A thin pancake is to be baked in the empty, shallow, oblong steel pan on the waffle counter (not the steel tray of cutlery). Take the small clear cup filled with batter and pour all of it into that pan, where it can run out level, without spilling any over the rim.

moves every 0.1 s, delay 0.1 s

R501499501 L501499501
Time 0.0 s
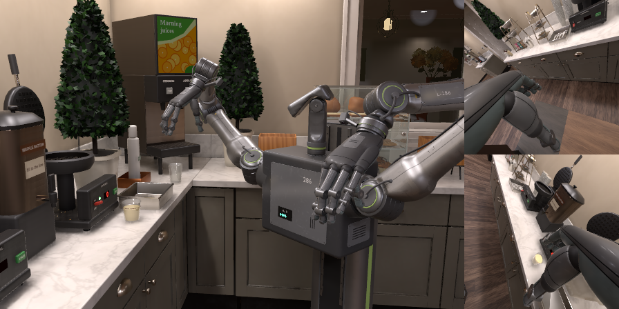C511 R456559650500600500422500438114t518487647i525624648m505625649r485625645l467623622e474548741 L557577472500600500578500562114t518513647i525376648m505376649r485375645l467377622e662522505

Re500499500
R501496501e500497500 L501496500
R501492500e500493500 L501492500e500493499
R501488500e500488500 L501488500e500488499
R501484500e499484500 L501484501e500484499
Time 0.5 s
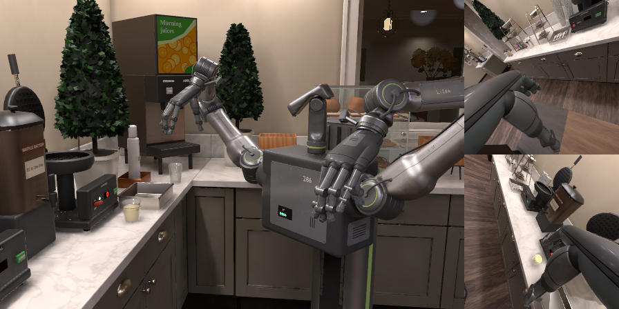C511 R456558650500600500422500438114t518487647i525624648m505625649r485625645l467623622e474547741 L557575472500600500578500562114t518513647i525376648m505376649r485375645l467377622e662521505

R501480501e499481500 L501480501e500480500
R501475501e503475501 L501475501e500476501
R501471501e509469502 L501471500e499473502
R502467500e519462503 L502468500e499470504
R502467500e518461503 L502467500e499469504
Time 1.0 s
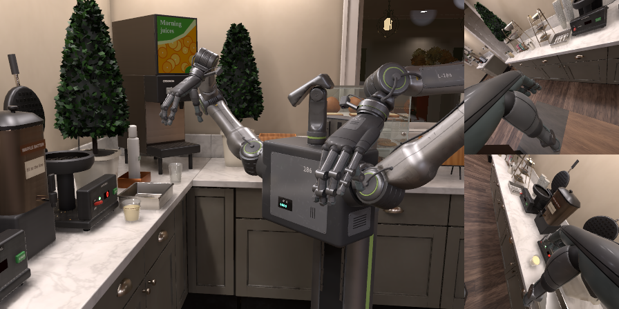C511 R456548650500600500422500437114t518487647i525624648m505625649r485625645l467623622e475538741 L557566472500600500578500562114t518513647i525376648m505376649r485375645l467377622e662513505

R502468500e512464502 L502468501e499470503
R501471500e502471500 L501471501e499471501
R500471500e502471500 L500471501e499472501
R500473501e497474500 L500473500e500473499
R501472501e499473500 L501472500e500473499
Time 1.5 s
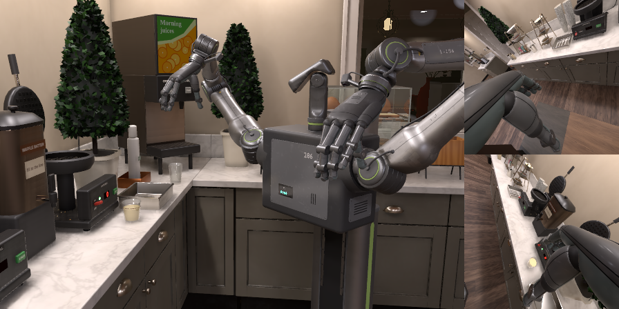C511 R456536650500600500422500438114t518487647i525624648m505625649r485625645l467623622e480524742 L557553472500600500578500562114t518513647i525376648m505376649r485375645l467377622e662501506

R502472501e499473500 L502472501e500473499
R502472500e498473500 L501473501e500473499
R502472500e499473500 L501472501e500472500
R501471501e502471500 L501471500e499471501
R501471501e503471500 L501471500e499472501
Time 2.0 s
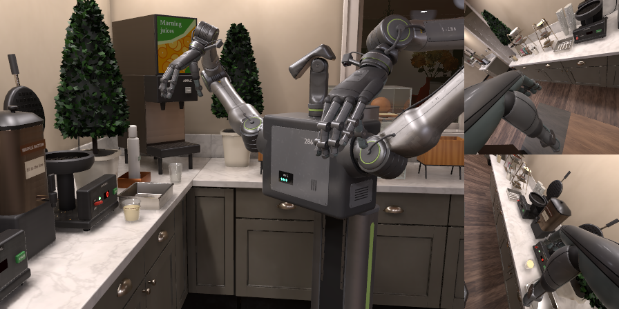C511 R456526650500600500422500438114t518487647i525624648m505625649r485625645l467623622e480513742 L557543472500600500578500562114t518513647i525376648m505376649r485375645l467377622e662489506

R501472501e501472500 L501472501e500473500
R501473501e498474500 L502473501e500473499
R501473500e497474500 L501473501e500473499
R501472500e500472500 L501472500e500472500
R501471500e500472500 L501472500e499472500
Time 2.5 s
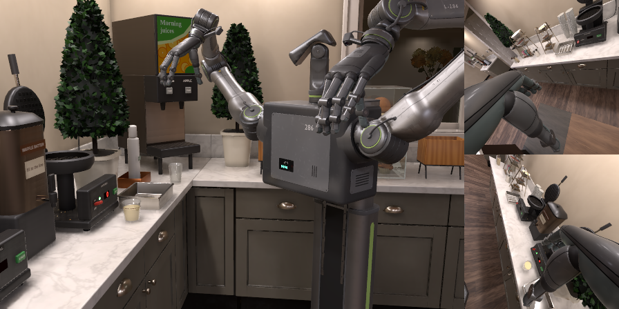C511 R456515650500600500422500438114t518487647i525624648m505625649r485625645l467623622e480502742 L557532472500600500578500562114t518513647i525376648m505376649r485375645l467377622e662478506

R502472501e498473500 L501472501e500472500
R502471501e501471500 L502471501e500471501
R501472501e500472500 L501471501e500472500
R501472501e499473500 L501472501e500472500
R501471501e501472500 L501471501e500472500
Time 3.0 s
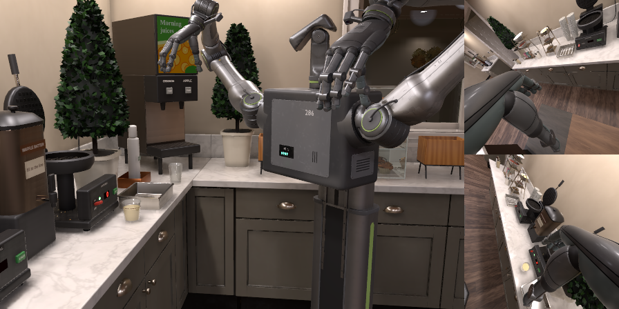C511 R456503650500600500422500438114t518487647i525624648m505625649r485625645l467623622e480490742 L557521472500600500578500562114t518513647i525376648m505376649r485375645l467377622e662467506

R501472501e499473500 L501472500e500472500
R501471501e503471500 L501471500e499472500
R502473501e499473500 L502473500e500473500
R502472500e501472500 L502472501e500473500
R502472500e499473500 L502472501e500472500
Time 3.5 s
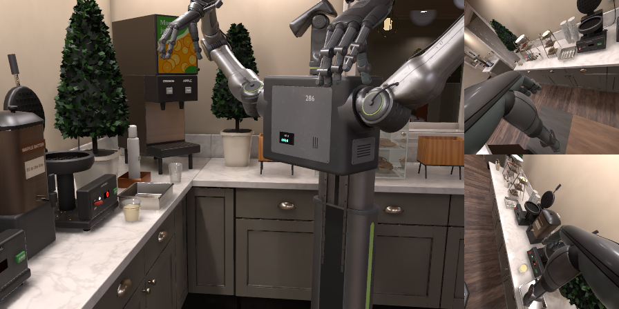C511 R456491650500600500422500438114t518487647i525624648m505625649r485625645l467623622e480479742 L557508472500600500578500562114t518513647i525376648m505376649r485375645l467377622e662456506

R501472500e498473500 L501472501e500472500
R501473501e497474500 L501473501e500472499
R501472501e500473500 L501472501e499472500
R501471501e501472500 L501472501e499472500
R501471501e500472500 L501472500e500472500
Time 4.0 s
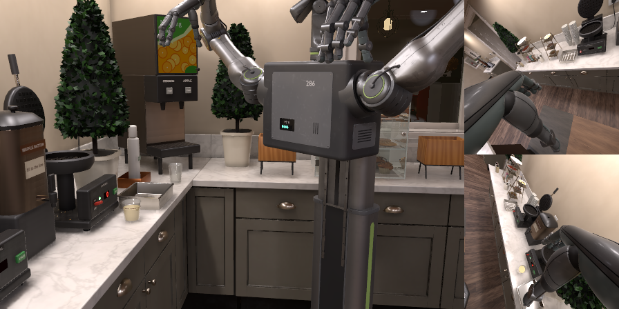C511 R456480650500600500422500438114t518487647i525624648m505625649r485625645l467623622e479468742 L557497472500600500578500562114t518513647i525376648m505376649r485375645l467377622e662444506

R502472501e499473500 L502472500e500472500
R502473501e498474500 L502472500e500473500
R501473500e499474500 L501473501e500473500
R501474501e496475499 L501473501e500473499
R501475501e491478499 L501475501e500474498
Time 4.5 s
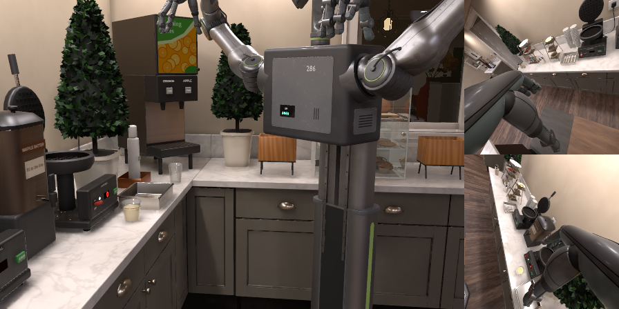C511 R456468650500600500422500438114t518487647i525624648m505625649r485625645l467623622e479457742 L557486472500600500578500562114t518513647i525376648m505376649r485375645l467377622e662433506

R502478501e479486496 L502478501e501476496
R502482501e482488497 L501482501e500481496
R501487500e489491498 L501487500e500486498
R501491501e498492499 L501491500e500491500
Re501495500
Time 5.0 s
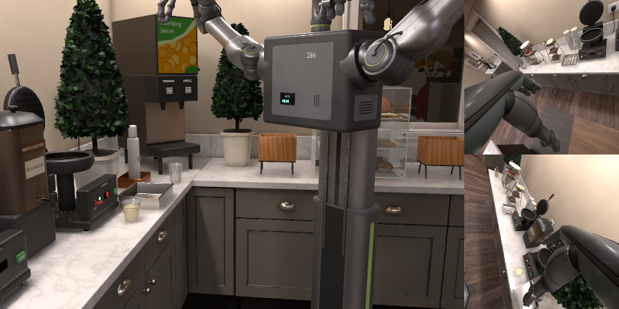C511 R456461649500600500422500438114t518487647i525624648m505625649r485625645l467623622e474450741 L557479472500600500578500562114t518513647i525376648m505376649r485375645l467377622e662424504

hold
hold
R501499501
hold
hold
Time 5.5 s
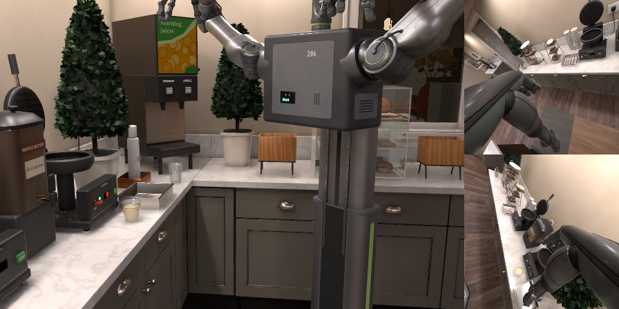C511 R456460650500600500422500438114t518487647i525624648m505625649r485625645l467623622e474449741 L557478472500600500578500562114t518513647i525376648m505376649r485375645l467377622e662423504

R496509496500500495500t500501500i500499500m500499500r500499500l500499500
R491520490500501490500t500504501i500496501m500496500r500496500l500497502
R484532485500502485500t500507501i500493501m500492500r500492500l500495503
R479539482501503483500t500508501i500491500m500490500r500490500l500493504e469516487
R477545482501503482500i500496500m500495500r500495500l501493503e472518488
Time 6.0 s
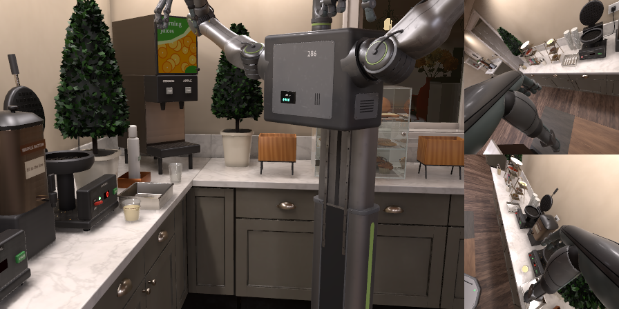C511 R453467646512599500422509439107t518493648i525618650m505619649r485619645l466619625e466453738 L557478472500600500578500562114t518513647i525376648m505376649r485375645l467377622e662423504

R476553482502504482500t500504500i500497500m500495500r500495500l500497501e468527487
R475561482502505483500t500503500i500497500m500496500r500496500l500498501e454546481
R474568482502506484500t500503500i500496500e451557479
R474573483502507487500t500506500e453565479
R475575484502507490500t500500499l500501500e460568480
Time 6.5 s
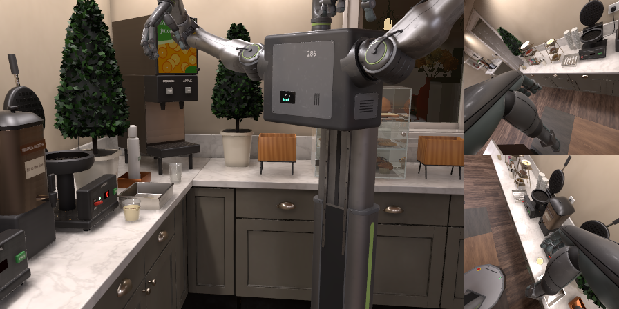C511 R443490638537593501423531444093t518500648i525611649m505611649r485611645l467613627e450466731 L557478472500600500578500562114t518513647i525376648m505376649r485375645l467377622e662423504

R477576485502508492500t500501500i500499500m500499500l500499500
R480575486502509495500t500498500i500500499
R483575487501510497500i500500499l500501500
R486576487501511499500i500501500
R487576487500512500500
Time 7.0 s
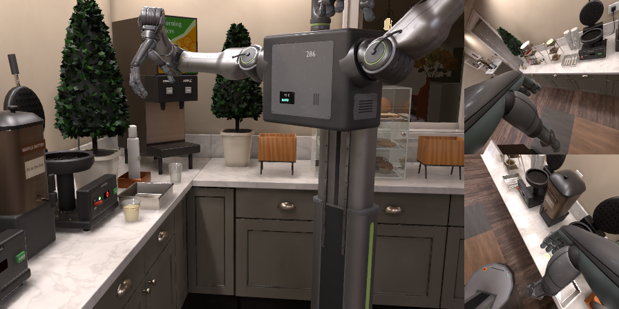C511 R434521632547588499421542455092t518500648i525610649m505610649r485611645l467611628e437495724 L557478472500600500578500562114t518513647i525376648m505376649r485375645l467377622e663424504

R487576486499513502500
R487576486498515504500
R488576486497518506500
R489575486496522507500m500501500
R489572487495525508500
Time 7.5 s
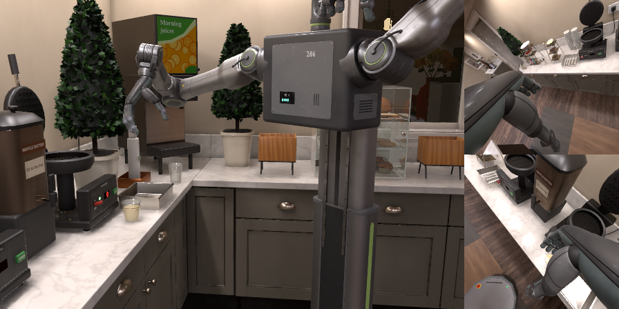C511 R428550626545588489414540469092t518500648i525611649m505610649r485611645l467613627e438528718 L557478472500600500578500562114t518513647i525376648m505376649r485375645l467377622e663424504

R488569489494529509500
R487562492493531510500
R487555495493532510500
R488547499494532510500
R488541502494533510500
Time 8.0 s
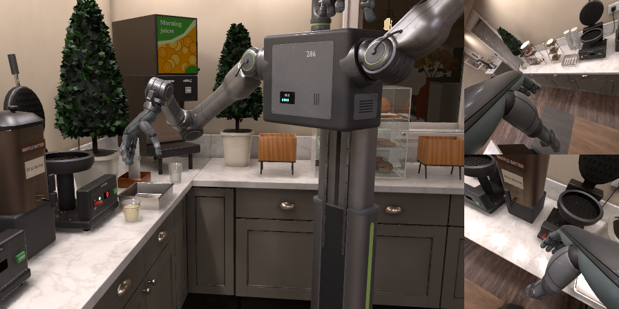C511 R421580620525590465404528506093t518500648i525611649m505611649r485611645l467613627e454562711 L557478472500600500578500562114t518513647i525376648m505376649r485375645l467377622e662424504

R489535506495533509500
R490532510495533509500
R491528513496533509500
R492527515496533509500
R494524517497533509500
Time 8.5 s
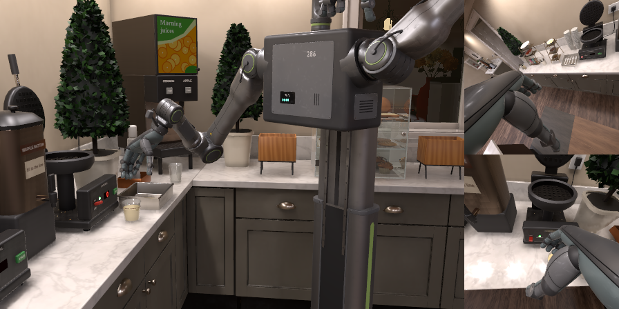C511 R416593622498589454412520542093t518500648i525611649m505611649r485611645l467613627e474584702 L557478472500600500578500562114t518513647i525376648m505376649r485375645l467377622e662423504

R496523519497533509500
R498522521498534509500
R500522522498534509500
R502521523499533509500
R505521523500533510500
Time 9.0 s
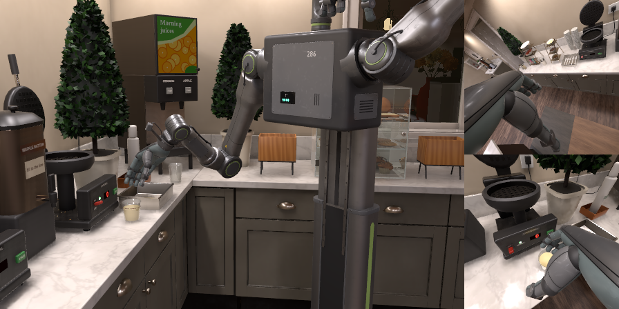C511 R413603629467585458438515577093t518500648i525611649m505611649r485611645l467613627e493597689 L557478472500600500578500562114t518513647i525376648m505376649r485375645l467377622e662423505

R508520521501533510500
R511520519502533511500
R513519516503533512500
R515518512504532513500
R517517507505529513500
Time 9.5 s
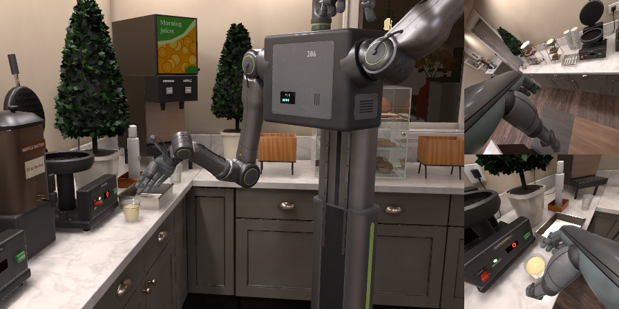C511 R415611639442579480477508597093t518500648i525611649m505611649r485611645l467613627e510605674 L557478471500600500578500562114t518513647i525376648m505376649r485375645l467377622e662423505

R516515501506524513500
R513511498505518511500
R509507497504512508500
R505503498502507505500
hold
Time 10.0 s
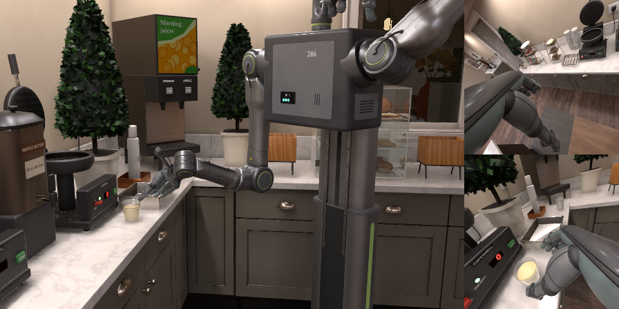C511 R420617641427568507509500600093t518500648i525611649m505611649r485611645l467613627e522606658 L557478471500600500578500562114t518513647i525376648m505376649r485375645l467377622e662423505

R501500501
hold
hold
hold
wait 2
R500500502
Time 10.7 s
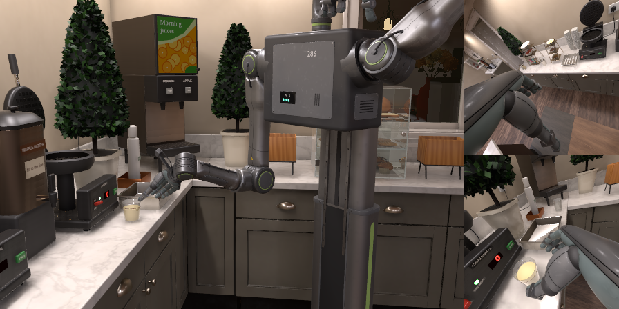C511 R420617640426567508511500599093t518500648i525611649m505611649r485611645l467613627e523606656 L557478471500600500578500562114t518513647i525376648m505376649r485375645l467377622e662423504

R500500503
hold
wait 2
R497504502
R492509503t500501500i500498500m500498500r500498500l500501500
R485515504i500499500m500499500l500498501
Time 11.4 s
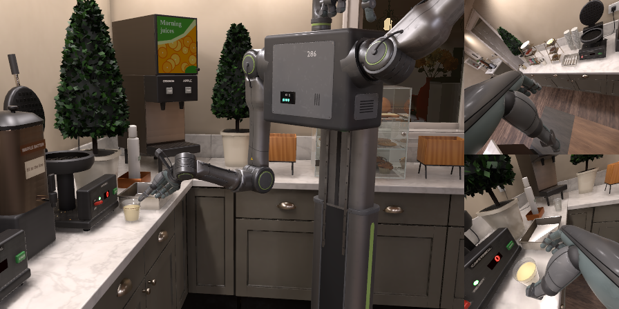C511 R420617641426567508511500599093t518500648i525611649m505611649r485611645l467613627e523606657 L557478471500600500578500562114t518513647i525376648m505376649r485375645l467377622e662423505

R480520504500500499500t500506500i500496500m500498500
R478522504t500502500i500499500
R478521504t500504500i500497500m500498500
R480519504t500499500i500501500m500499500
R482517504500500500500
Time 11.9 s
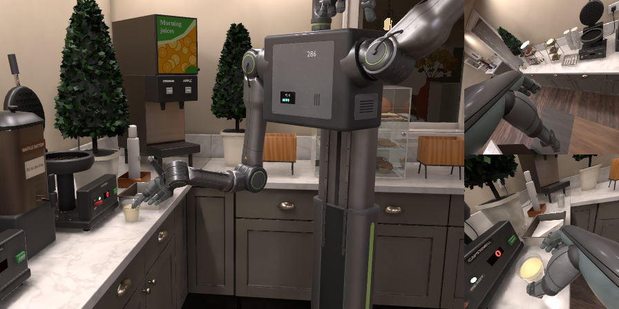C511 R413625642426567509511500599086t518504648i525608649m505609649r485609645l467611628e515606660 L557478471500600500578500562114t518513647i525376648m505376649r485375645l467377622e662423505

R486513503i500501500
R490509503
R494505502
hold
hold
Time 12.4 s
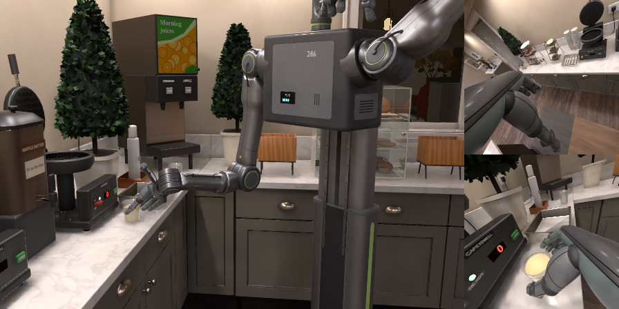C511 R407630643426567509512500599087t518504648i525609649m505608649r485609645l467611628e510605662 L557478471500600500578500562114t518513647i525376648m505376649r485375645l467377622e662424504

Rt500501500i500498500m500498500r500498500l500498501
Rt500504500i500495500m500495500r500495500l500496502
Ri500495500m500495500r500495500l500496501
Rt500504500i500495500m500495500r500495500l500495501
Rt500504500i500495500m500495500r500495500l500497500
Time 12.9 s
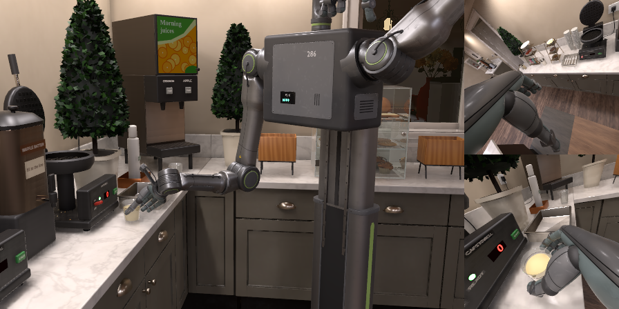C511 R407631643426567509511500599079t518507648i525604649m505604649r485605645l468604631e510605662 L557478471500600500578500562114t518513647i525376648m505376649r485375645l467377622e662423504

Rt500504500i500495500m500495500r500495500l500500499
Rt500504500i500495500m500495500r500495500l499503498
Rt500504500i500495500m500495500r500495500l499504498
Rt500504500i500495500m500495500r500495500l499504498
Rt500504500i500495500m500495500r500495500l499506498
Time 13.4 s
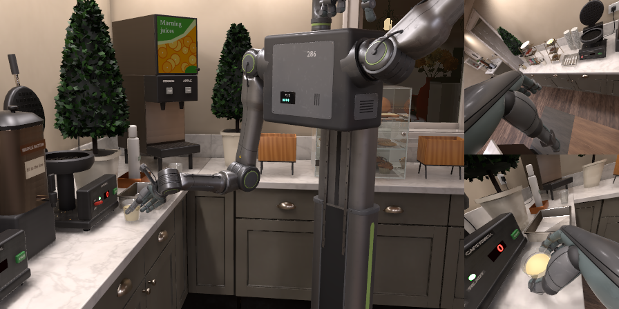C511 R407631643426567509511500599066t518512648i525596649m505596649r485597645l468599632e510605662 L557478471500600500578500562114t518513647i525376648m505376649r485375645l467377622e662423504

Rt500499500i500495500m500495500r500495500l499509498
Ri501500500m500495500r500495500
Ri500501500m500495500r500495500
Rm500495500r500495500
Rm500499500r500495500
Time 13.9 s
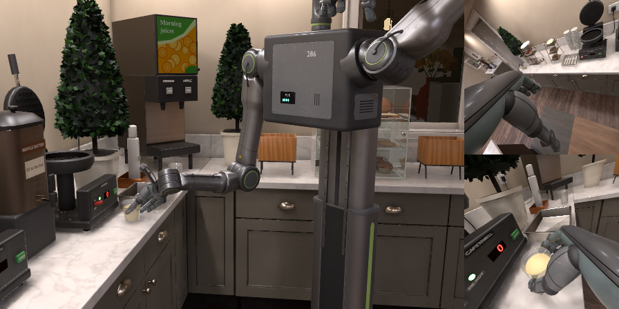C511 R407631643426567509511500599062t518512648i525594649m505589649r485590645l468605630e510605662 L557478471500600500578500562114t518513647i525376648m505376649r485375645l467377622e662423504

Rt500506500i500497500r500498500
Rt500512499i500494499m500498499
Rt500515499i500493499m500497499
Rm500495499
R500496501t501514499i500491500m500493499r500498500
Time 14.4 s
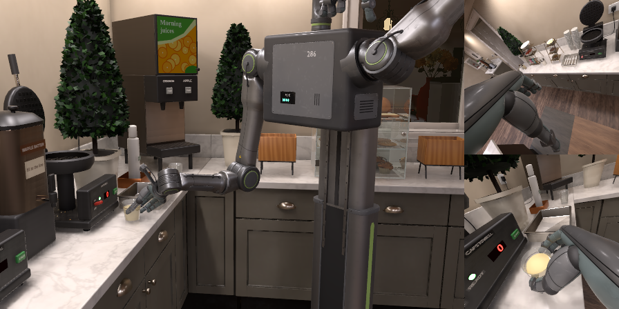C511 R407631643426567509511500599057t518515648i525592649m505588649r485586645l468606630e510605662 L557478471500600500578500562114t518513647i525376648m505376649r485375645l467377622e662423504

R500491501
R500483501i500491499m500493498r500498500
R500476501
R501471501
R501469501
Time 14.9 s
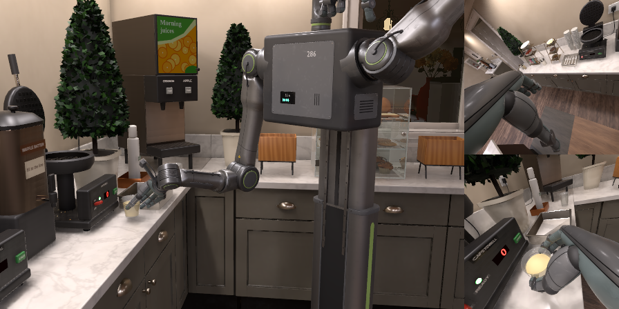C511 R407626643426567509511500599055t518515648i525590649m505587649r485584645l468606630e509605662 L557478471500600500578500562114t518513647i525376648m505376649r485375645l467377622e662423504

R501472502
R500477502
R500485501
hold
R500497501
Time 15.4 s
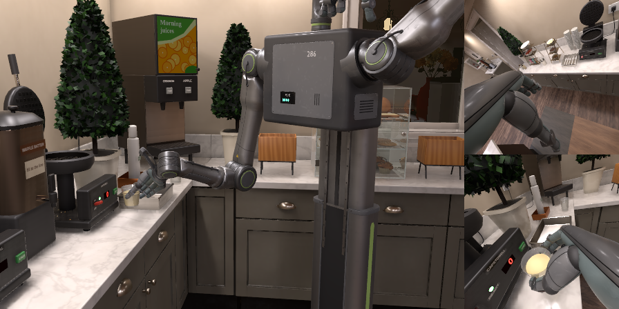C511 R407616643427567509511500599055t518515648i525590649m505587649r485584645l468606630e506605662 L557478471500600500578500562114t518513647i525376648m505376649r485375645l467377622e662423504

hold
hold
R501497505500498500500
R502494511500496500500
R503490522500493500500
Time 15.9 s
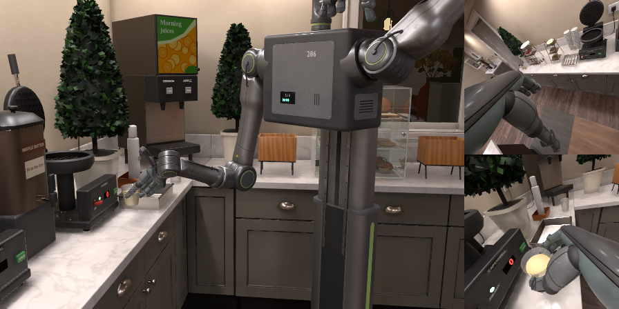C511 R407616643426567508511500599055t518515648i525590649m505587649r485584645l468606630e506605662 L557478471500600500578500562114t518513647i525376648m505376649r485375645l467377622e662424504

R504486534500489500500
R505483549500485500500
R506481559500481500500
R507482563500480501500
R507485562500480500500
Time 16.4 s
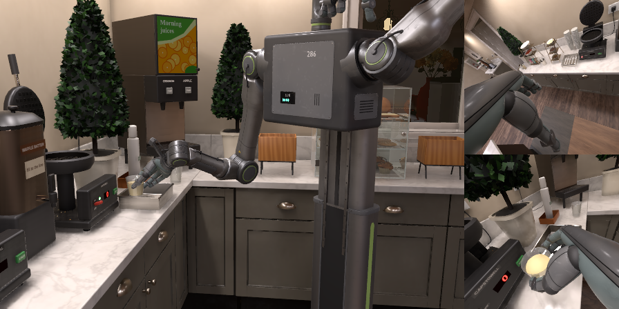C511 R408610659426567494492500600055t518515648i525590649m505587649r485584645l468606630e509603684 L557478471500600500578500562114t518513647i525376648m505376649r485375645l467377622e662424504

R507489561500481500500
R506492560500481500500t502514499m500495499
R507495560500481500500
R507498561501480499500
R507501562502480498500
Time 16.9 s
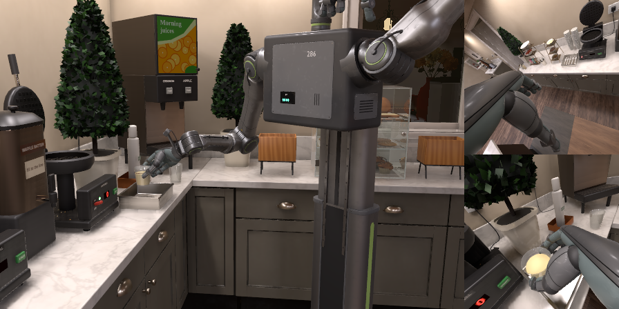C511 R410606683430567475465499594055t518516648i525591649m505587649r485584645l468606630e512580731 L557478472500600500578500562114t518513647i525376648m505376649r485375645l467377622e662423504

R507502557506481496500
R506503549510484494500
R504502538513487493500
R503502531513489493500t501515498i500492499m500494499r500498500
R502502524510491495500
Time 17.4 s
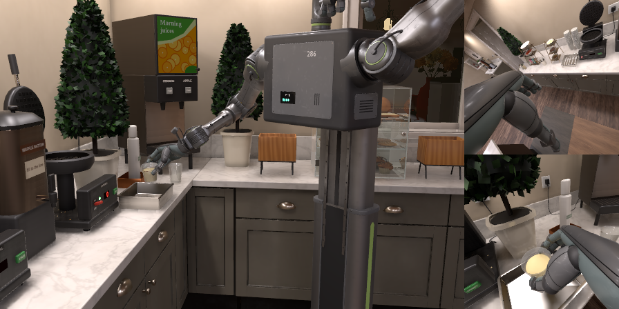C511 R412608702441573466445494583055t518516648i525591649m505587649r485584645l468606630e511544758 L557478472500600500578500562114t518513647i525376648m505376649r485375645l467377622e662423505

R502502519506493497500
R502501512
hold
hold
hold
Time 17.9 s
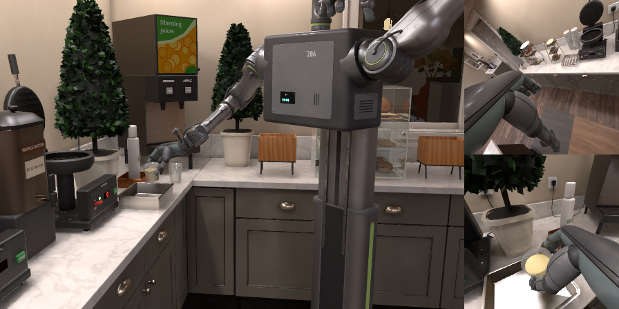C511 R413609709447579468437490577055t518516648i525591649m505587650r486582645l468606630e509533762 L557478472500600500578500562114t518513647i525376648m505376649r485375645l467377622e662423505

hold
hold
hold
R501498499
hold
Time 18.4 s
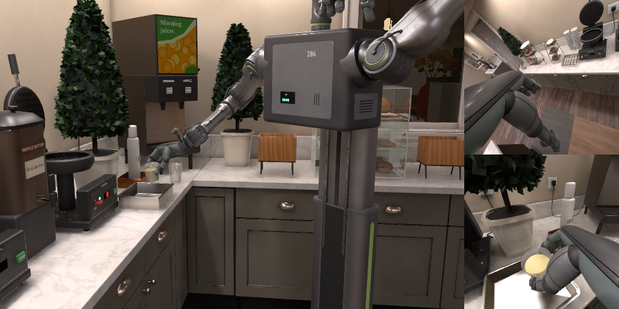C511 R413609709447579468437490577055t518516648i525591649m505587650r486582645l468606630e509533762 L557478472500600500578500562114t518513647i525376648m505376649r485375645l467377622e662423505

hold
R502498499
hold
hold
hold
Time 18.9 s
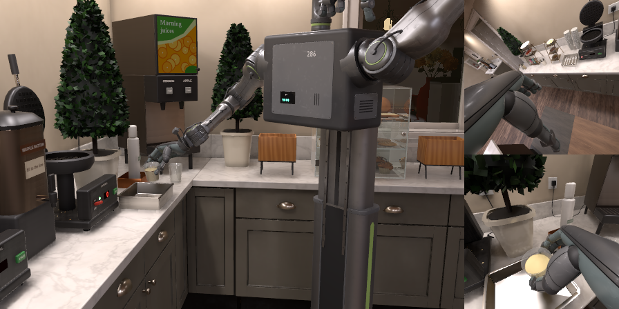C511 R413609709447579468437490577055t518516648i525591649m505587650r486582645l468606630e509533762 L557478472500600500578500562114t518513647i525376648m505376649r485375645l467377622e662423505

hold
hold
hold
hold
hold
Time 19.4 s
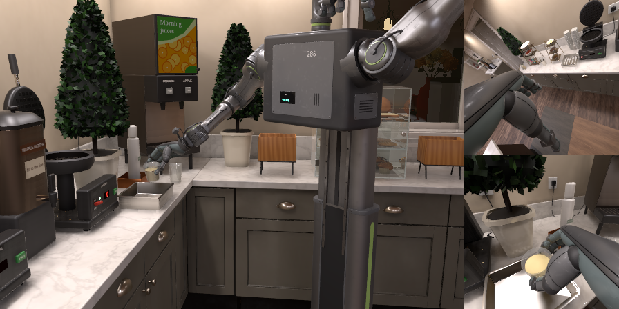C511 R413609709447579468437490577055t518516648i525591649m505587650r486582645l468606630e509533762 L557478472500600500578500562114t518513647i525376648m505376649r485375645l467377622e662423505

R501498500503500498500
R501497501507500497500
R501496502512500495500
R501496503516500494500
R501497503518500493500
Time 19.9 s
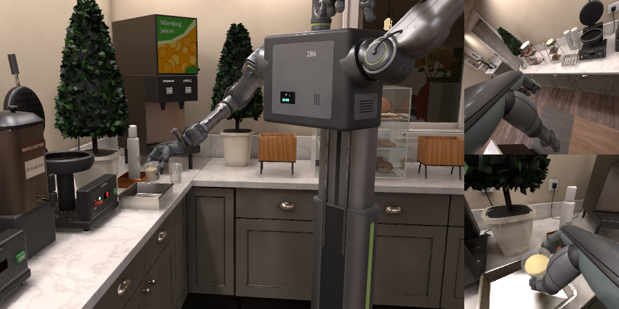C511 R413609710450583475437485576055t518516648i525591649m505587650r486582645l468606630e507533762 L557478472500600500578500562114t518513647i525376648m505376649r485375645l467377622e662423505

R501498503517500493500
R502499503516500493500
R501499503515500494500
R501499502514500494500
R501499500513500495500
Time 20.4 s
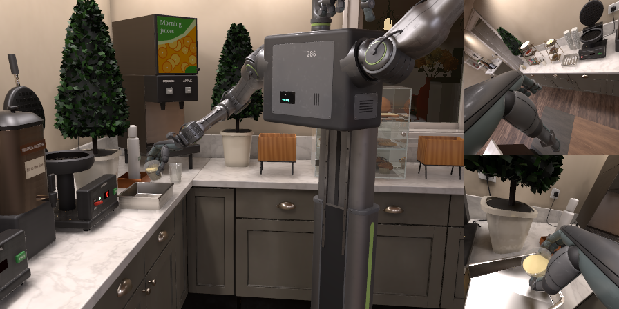C511 R414609712458591495435474571055t518516648i525591649m505587650r486582645l468606630e504538759 L557478472500600500578500562114t518513647i525376648m505376649r485375645l467377622e662423505

R501500499512500495500
R500500498512500495500
R500500497513500495500
R500500497513500495500
R500500497513501495500
